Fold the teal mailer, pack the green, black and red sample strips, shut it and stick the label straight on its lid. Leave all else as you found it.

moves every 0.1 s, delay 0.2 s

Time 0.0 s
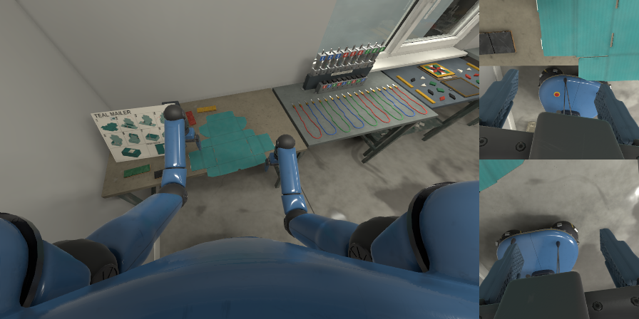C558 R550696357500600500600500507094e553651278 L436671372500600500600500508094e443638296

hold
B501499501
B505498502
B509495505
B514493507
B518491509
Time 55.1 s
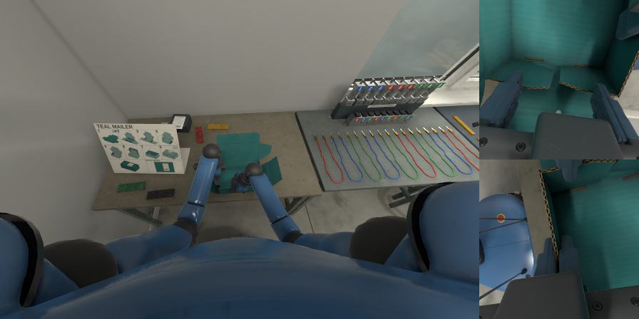C558 R491707331458591498494499600007e550655260 L472698347500600502504502400084e453651270

hold
hold
hold
hold
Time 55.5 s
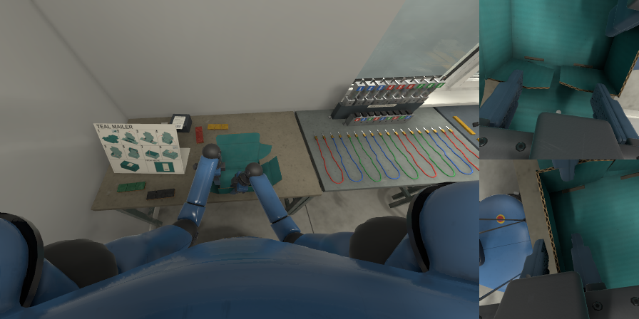C558 R491707331458591499496499600030e550655260 L472698347500600502504502400084e453651270

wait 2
R499500502
R499499502
R500498502
R503487500500502500500
R507468498501506501500
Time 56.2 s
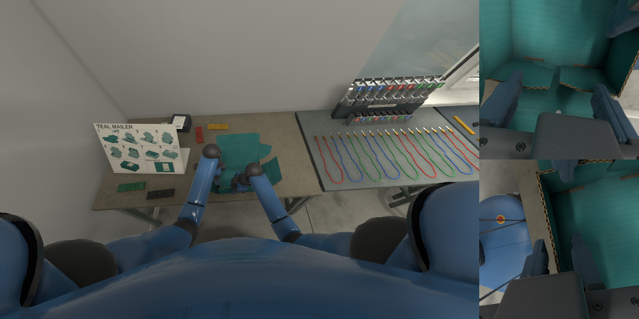C558 R491707331458591499496499600030e550655260 L472698347500600502504502400084e453651270

R516461500501510501500
R526466506500513502500
R535474512499515503500
R542482517497516503500
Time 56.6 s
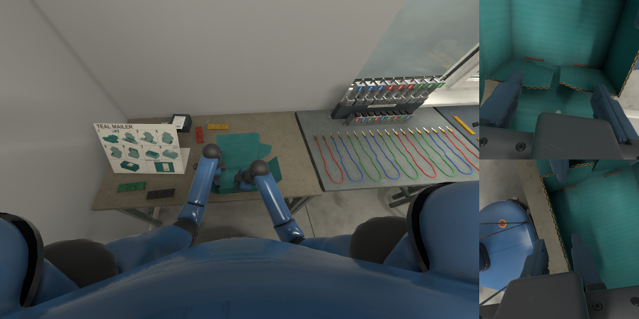C558 R497693331457590505507498600030e552655257 L472698347500600502504502400084e453651270

R546486519496517504500
R546486521496517504500
R546486520496517503500
R547486521497517503500
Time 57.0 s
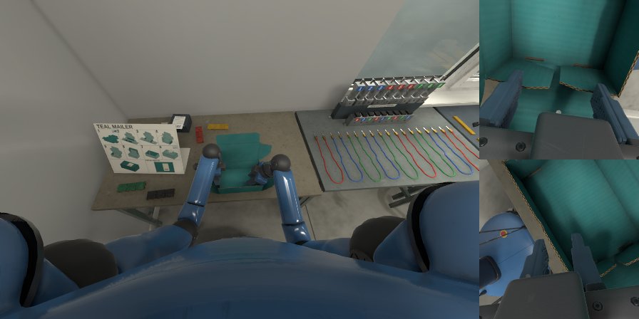C558 R515684337454588513532503595030e554655254 L472698347500600502504502400084e453651270

R547487521497517503500
R547488520495517503500
R546492517494516503500
R544498514492515503500
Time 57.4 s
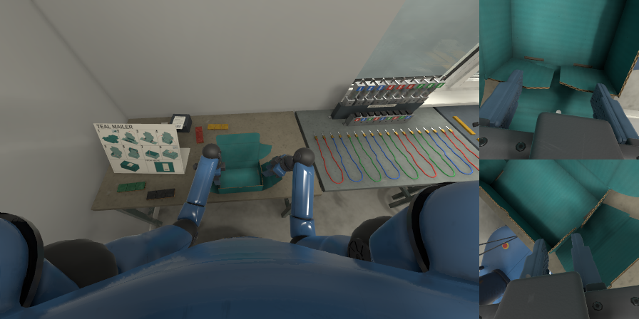C558 R536678345453586521555510583030e555655258 L472698347500600502504502400084e453651270

R542504511490514503500
R541507510489514503500
R541508509488514503500
R540508508488513503500
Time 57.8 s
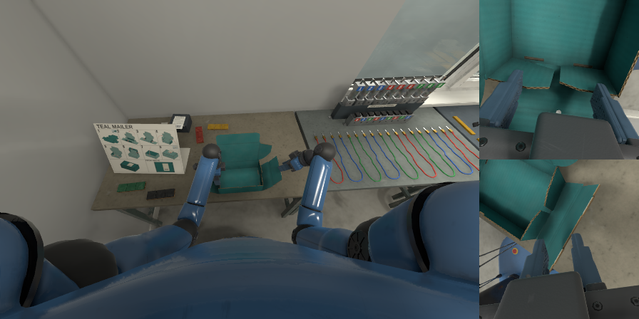C558 R556677350453586520571523567030e559654267 L472698347500600502504502400084e453651270

R534512508488513502500
R524519507487513501500
R513525506487512501500
R505530506487511500500
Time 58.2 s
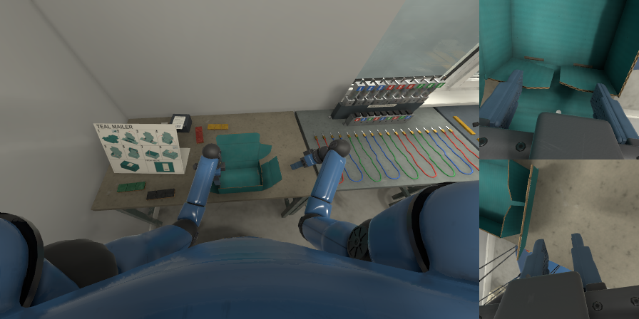C558 R572682353453587514581537545030e565651275 L472698347500600502504502400084e453651270

R498532506487511500500
R494531505487511500500
R486526503489509500500
R474517502491506500500
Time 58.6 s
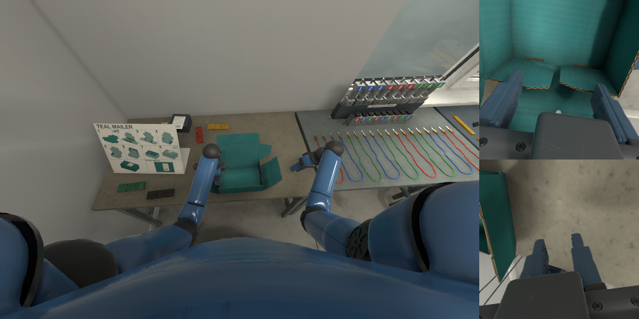C558 R574695355453588504587545522030e568650280 L472698347500600502504502400084e453651270

R463507500494504500500
R454500498496501500500
R456493497498500500500
R468486499499500500500
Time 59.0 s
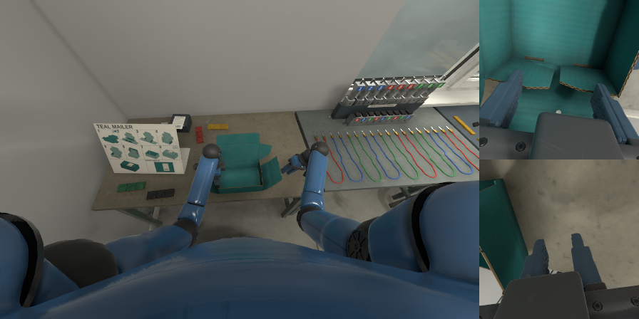C558 R561701355453588497588547509030e564650281 L472698347500600502504502400084e453651270

R476484500499500502500 L499509499498500500500
R476485500499500505500
R472488499499500508500
R469491499499500510500
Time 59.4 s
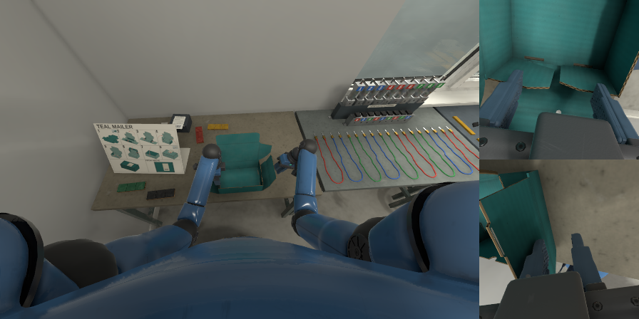C558 R547694353452588495587548508030e560651279 L472698347500600502504502400084e453651270

R469498499499500511500
R474506499499500512500
R480512499499500510500
R486517500499500507500
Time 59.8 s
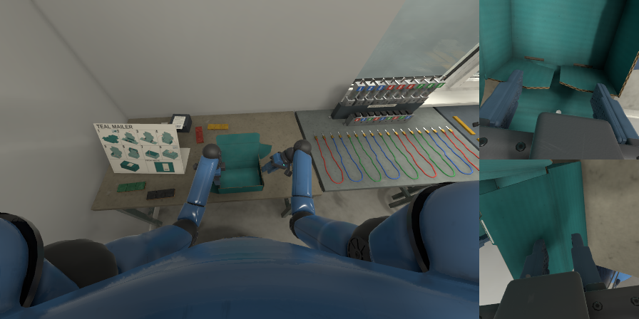C558 R534692352439579495579561507030e558652277 L472698347500600502504502400084e453651270

R492516501499500504500
R497510501
hold
hold
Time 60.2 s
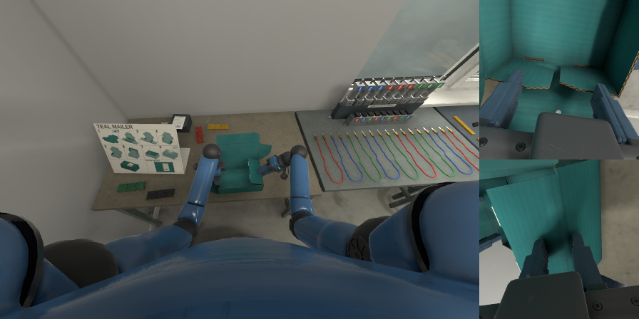C558 R529696352432573494572569507032e558652277 L472699347500600502504502400084e453651270

hold
R500511501500500491500
R500517501501500484500
R499518501501499481500
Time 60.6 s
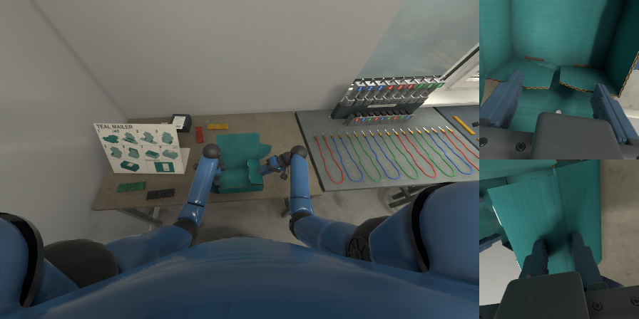C558 R528697352433574494573568507032e558652277 L472699347500600502504502400084e453651270

R499516501501499480500
R499514501501500481497
R499513501502500481500
R500513501502500481500
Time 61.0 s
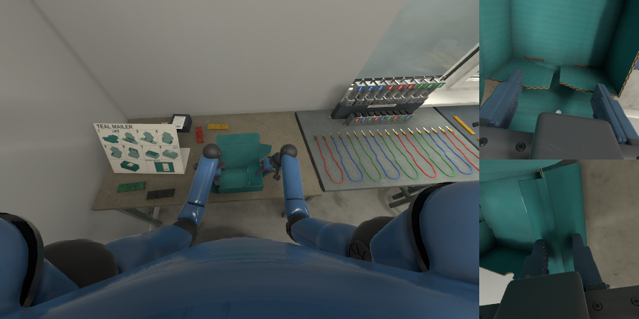C558 R528703352455589496589545508031e555652275 L472698347500600502504502400084e453651270

R500514501501500481500
R499517502501500481500
R500518502501499482500
R503518502501499487500
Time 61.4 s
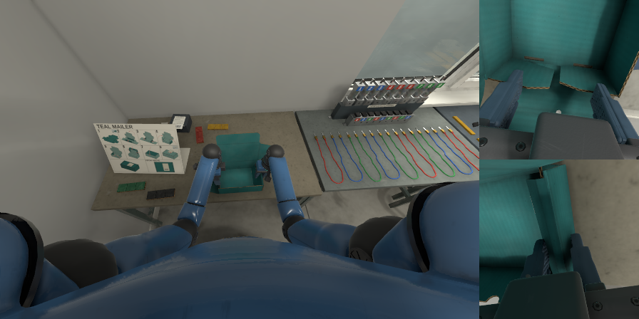C558 R528707352482598499598518509029e551653274 L472699347500600502504502400084e453651270

R505516502500500492500
R505511502500500496500
L499509499
hold
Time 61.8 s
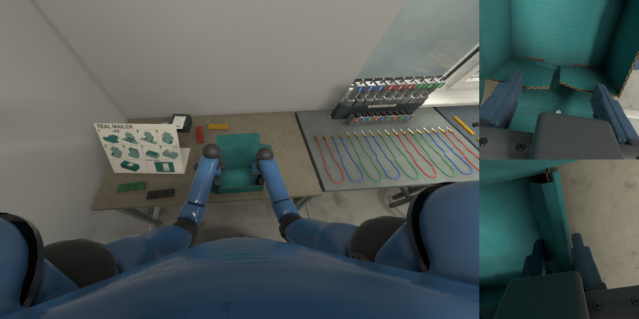C558 R528712352498600500600502509031e549652275 L472699347500600502504502400084e454651270

hold
R506503501500500498490
R508500501500500497490
R507498502499500498490
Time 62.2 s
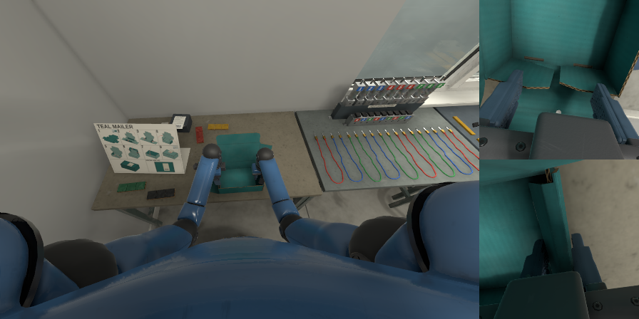C558 R528712352498600500600502509030e549652275 L472699347500600502504502400084e454651270

R506497502
R505498501500500498500
R505500501500500497490
R504501501500500497490
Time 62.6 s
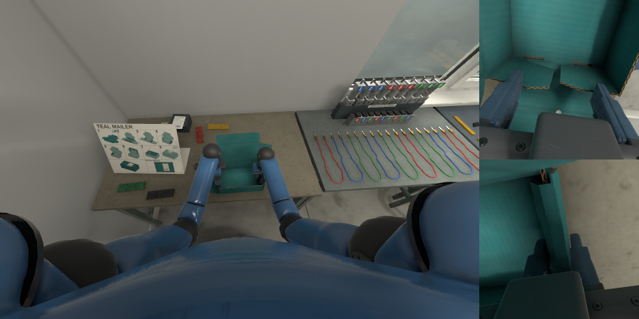C558 R529711352498600500600502509026e549652274 L472698347500600502504502400084e453651270

R504502501500500498490
R503502501500500498490
R503501501500499497490
R502501501500499497491
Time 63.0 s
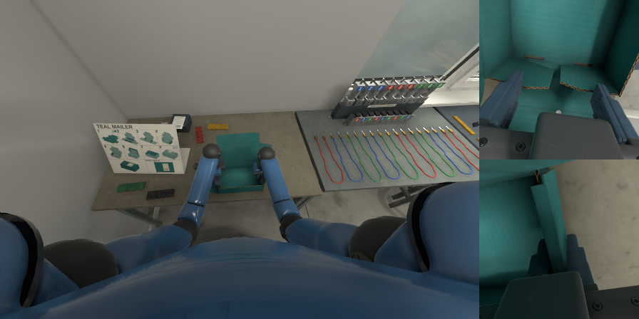C558 R530711352498600500600502509019e549652274 L472698347500600502504502400084e453651270

R501501501500500498491
R501501501500500498491
R501500501500499498492
hold
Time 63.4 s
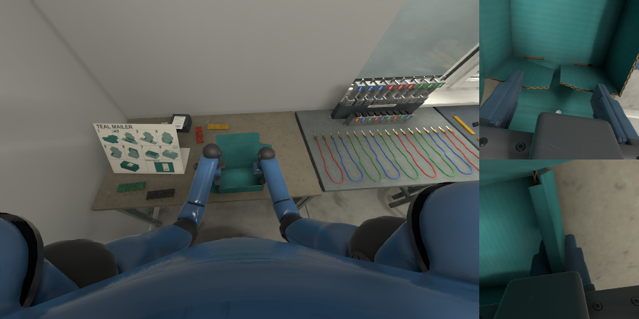C558 R530711352499600500600501509016e549652274 L472698347500600502504502400084e453651270

hold
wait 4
R500499501
hold
hold
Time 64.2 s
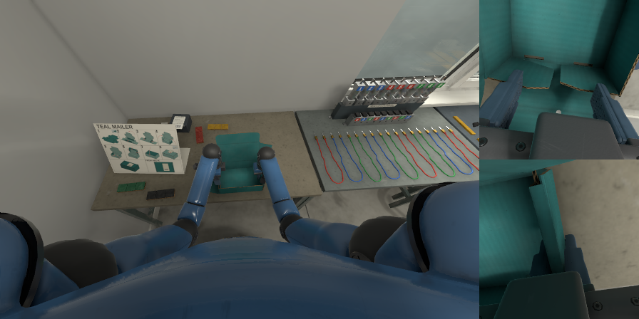C558 R530711352499600500600501509016e549652274 L472698347500600502504502400084e453651270

R500500501
hold
hold
R500500501
R500499501
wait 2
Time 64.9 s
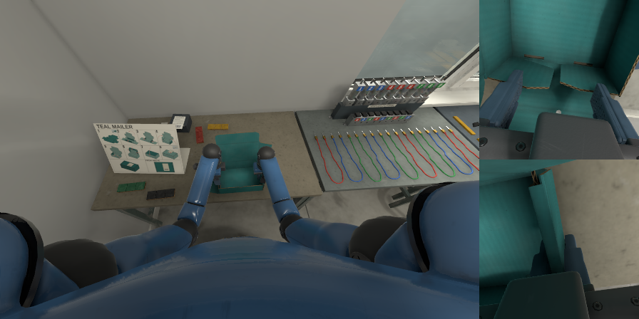C558 R531710352500600500600500509015e549652274 L472698347500600502504502400084e453651270

hold
hold
R499502501500500500510
R499504501500500500508
R499505501
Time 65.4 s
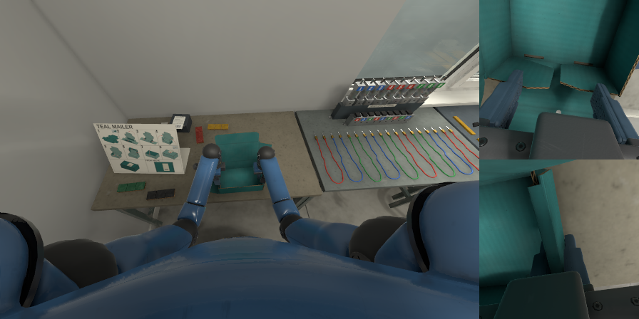C558 R531710352500600500600500509015e549652274 L472698347500600502504502400084e453651270

R499506500
R499507501
R499509501
R500508502
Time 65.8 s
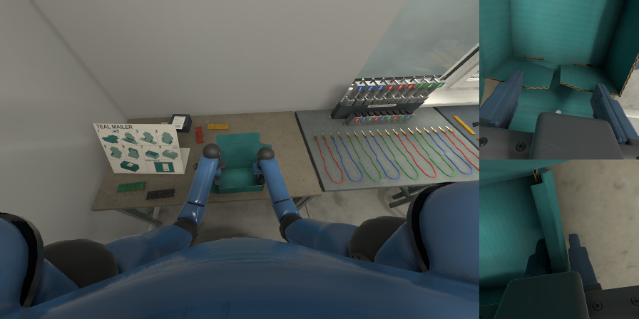C558 R530712352500600500600500509023e549652274 L472698347500600502504502400084e453651270

R500507501
hold
hold
hold
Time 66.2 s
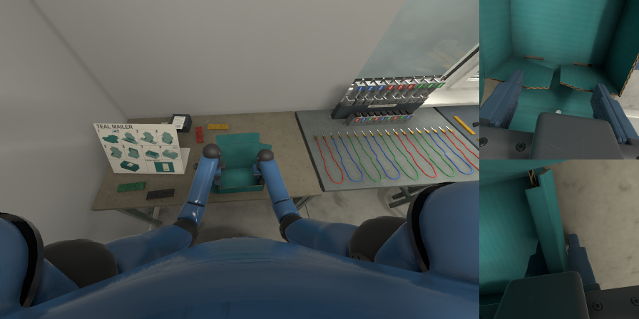C558 R530715352500600500600500509023e549652274 L472698347500600502504502400084e453651270

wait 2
R500502502
hold
R499501502
hold
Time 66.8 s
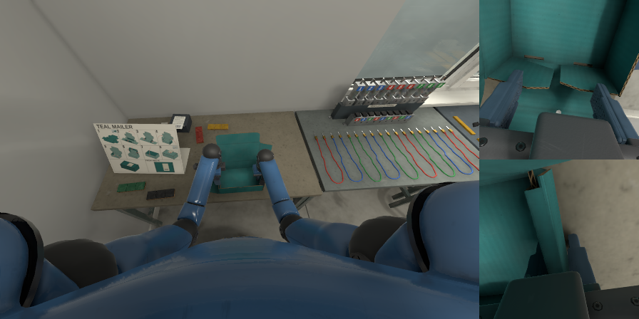C558 R530715352500600500600500509023e549652274 L472698347500600502504502400084e453651270

hold
R500501501500500500477
hold
R500500501
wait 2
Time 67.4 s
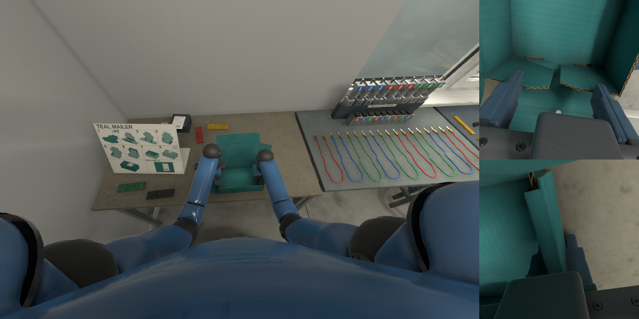C558 R530715352500600500600500509016e549652274 L472698347500600502504502400084e453651270

hold
R497499501
hold
R497499501
hold
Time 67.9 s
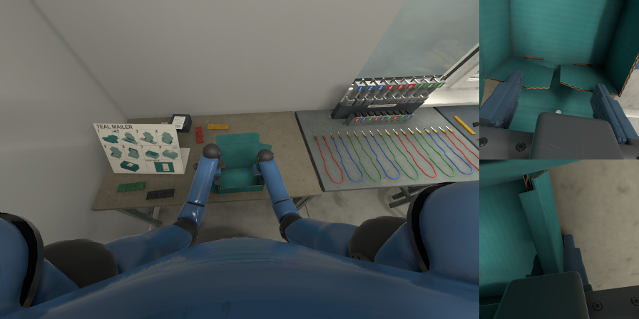C558 R531715352501600501600499509013e549652274 L472698347500600501504501400084e453651270

R497498501
hold
hold
R497499501
hold
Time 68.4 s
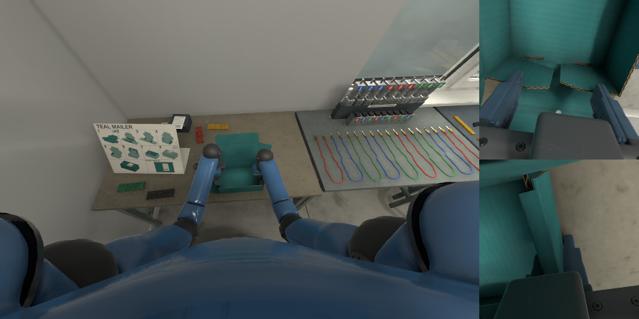C558 R531714352502600501600498509013e549652274 L472698347500600501504501400084e453651270

hold
R498503501
R498506501
R498507501
R498506501
R498503501
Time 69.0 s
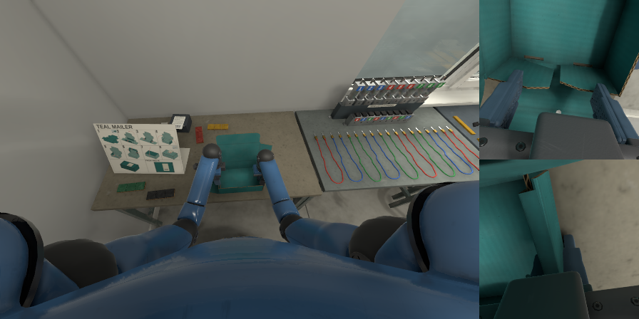C558 R530716352500600500600500509013e549652274 L472699347500600501504501400084e453651270

R498502501
R498501501
hold
hold
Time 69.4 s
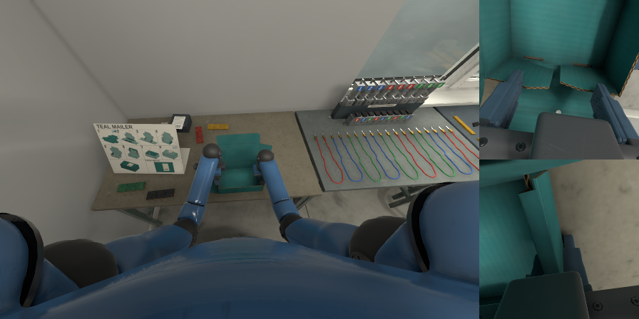C558 R530716352500600500600500509013e549652274 L472698347500600501504501400084e453651270

L497500496500496499460
L497490495502492498460
L497482495504491497460
L497478495504491497500
L494478494504490496500
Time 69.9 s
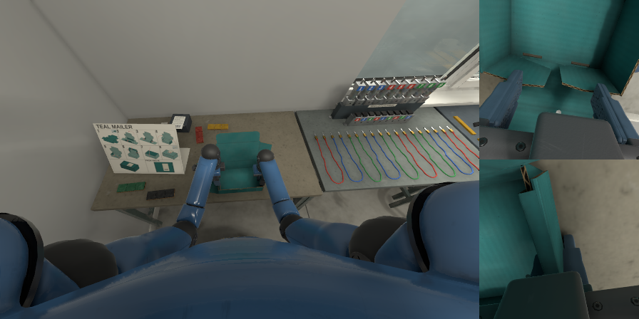C558 R530716352500600500600500509013e549652274 L472696345502600503510503401084e453652267

L489478494505488495460
L485478494505486494474
L483479494505485494500
L482481495504485493500
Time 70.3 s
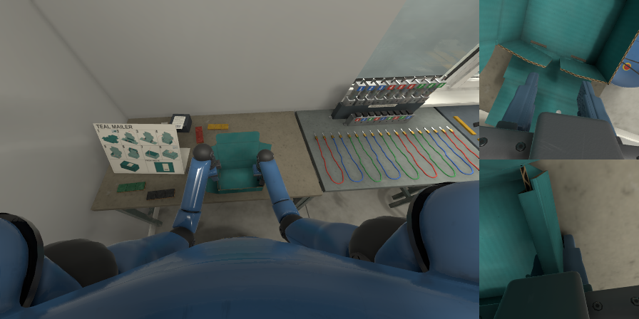C558 R530716352500600500600500509013e549652274 L469687343507599511526509404045e451653262

L480484495502485493500
L478489496500485493500
L477494497499485493500
L475499498497485493500
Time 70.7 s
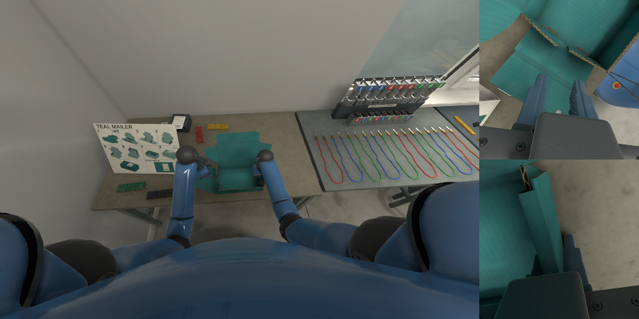C558 R530716352500600500600500509013e549652274 L461678341514597519549510413030e448654257

L474502499495485492500
L473504500494486492500
L472505500494486492500
L473505499494486492500
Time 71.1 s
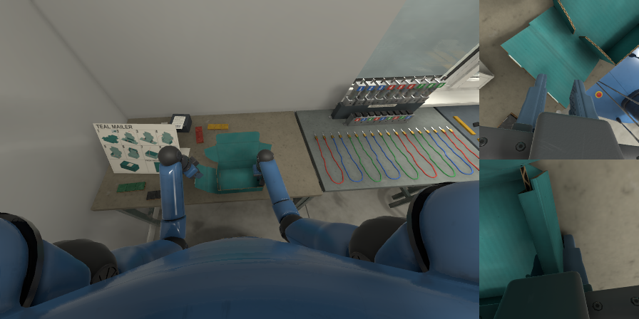C558 R530716352500600500600500509013e549652274 L450677340521596519568500427030e446654256

L473505499494486492500
L475505500494486493500
L477507501493486493500
L483512501493486493500
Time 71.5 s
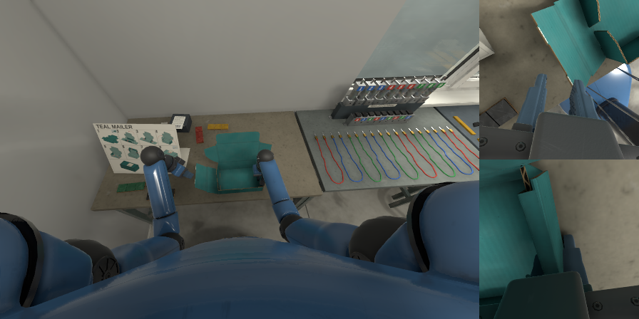C558 R530716352500600500600500509013e549652274 L437679339529594516581484444030e442654259

L488516501492486494500
L494520502492486494500
L498522503492486494500
L501524503491486494500
